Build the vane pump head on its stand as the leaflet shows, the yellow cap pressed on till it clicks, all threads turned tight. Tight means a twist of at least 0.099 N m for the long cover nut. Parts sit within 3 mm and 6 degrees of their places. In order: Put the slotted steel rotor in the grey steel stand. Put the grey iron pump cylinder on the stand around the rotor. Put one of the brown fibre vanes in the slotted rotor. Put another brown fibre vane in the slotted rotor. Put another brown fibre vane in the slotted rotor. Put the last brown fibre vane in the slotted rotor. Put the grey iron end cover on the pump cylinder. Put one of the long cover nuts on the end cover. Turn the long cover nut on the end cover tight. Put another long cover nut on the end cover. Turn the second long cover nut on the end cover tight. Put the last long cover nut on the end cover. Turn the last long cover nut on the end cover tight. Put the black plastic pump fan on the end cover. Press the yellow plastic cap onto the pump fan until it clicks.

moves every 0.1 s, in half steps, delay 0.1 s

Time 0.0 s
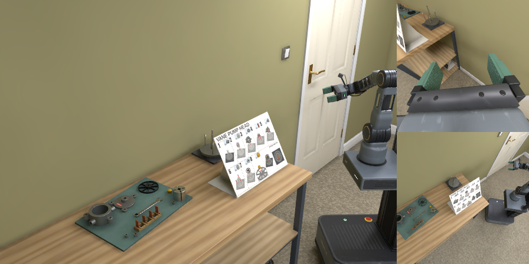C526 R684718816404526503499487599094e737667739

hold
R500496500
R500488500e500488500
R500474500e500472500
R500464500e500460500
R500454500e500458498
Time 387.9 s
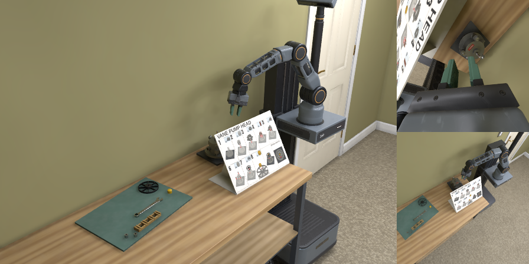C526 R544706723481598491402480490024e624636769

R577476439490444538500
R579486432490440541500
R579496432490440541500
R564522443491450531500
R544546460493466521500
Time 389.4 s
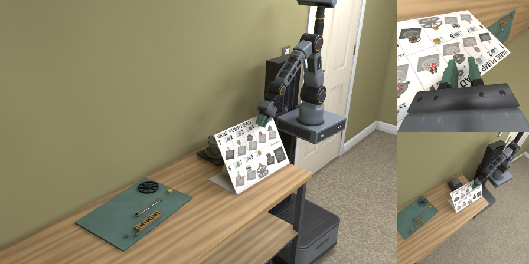C526 R572712700457579456449438440024e644628773

R503500497 B543500495
B552500494
B559500494
B563500493
B566499493
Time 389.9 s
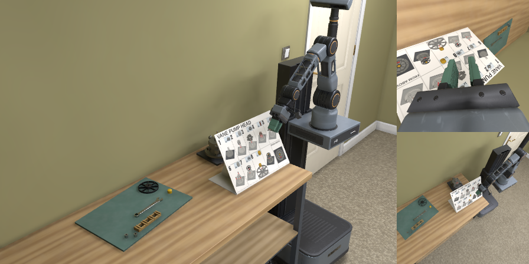C526 R587712682456579457448438441024e660628755

B566499493
B564499494
B560500495
B555500495
B547500496
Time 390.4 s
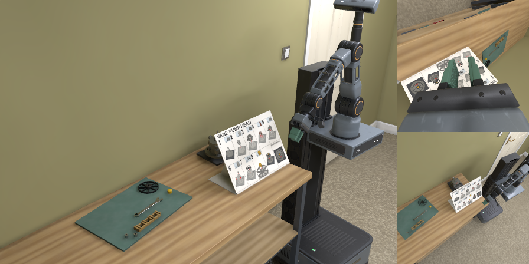C526 R606712657455579458446439442024e681628728

B537500496
B526500498
B515500498
B506500498
B503500494
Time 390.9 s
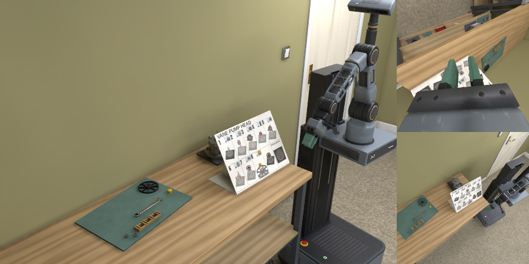C526 R616712644454579459446439443024e692628714

B505500487
B509500479
B513499471
R499500502 B517499464
B520499458
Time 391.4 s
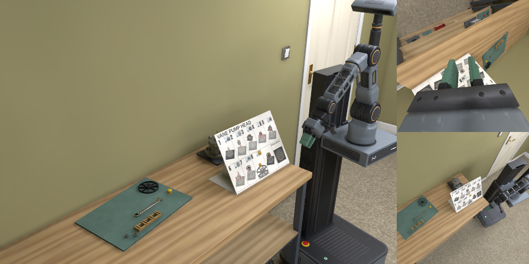C526 R613712646452579461442438446024e692628711

B523499452
B526499445
B529498440
B531498435
B533498431
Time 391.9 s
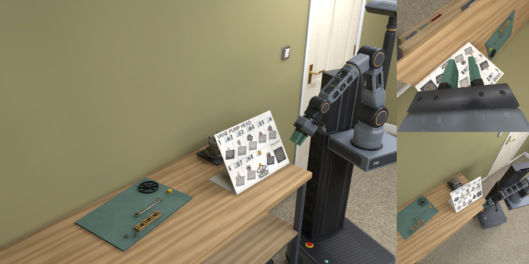C526 R603712653446579471433438458024e694628702

B535497428
R500500500 B537497423
B539497421
B539497420
R498500500500502500500 B540497417
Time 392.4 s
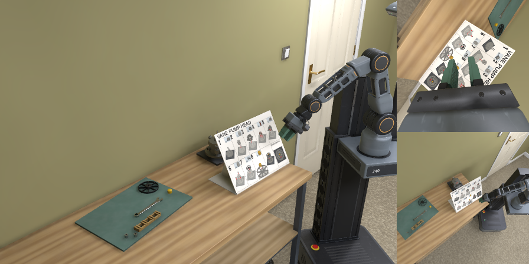C526 R592712666440579487424438478024e693628688

B540497416
B540497416
R500500500 B540496417
B540497418
B538497421
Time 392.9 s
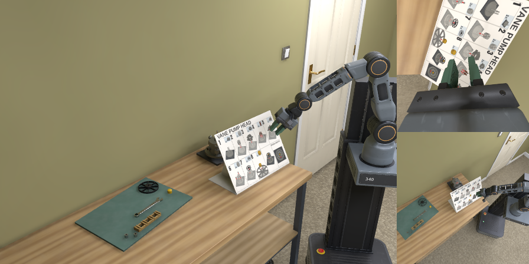C526 R585712684439579507421439504024e687629672

B537497423
B536497425
B534497431
B532497435
B529498440
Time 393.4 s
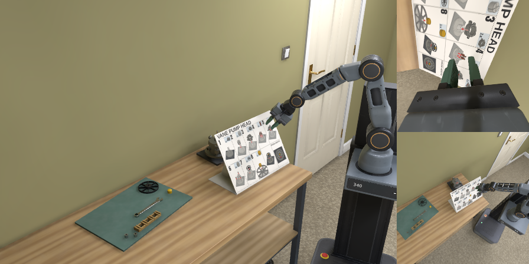C526 R583712701444579525426439526024e678628661

R500500500 B526498446
B524498451
R500500500 B521498456
R499500498 B518498464
B514499471
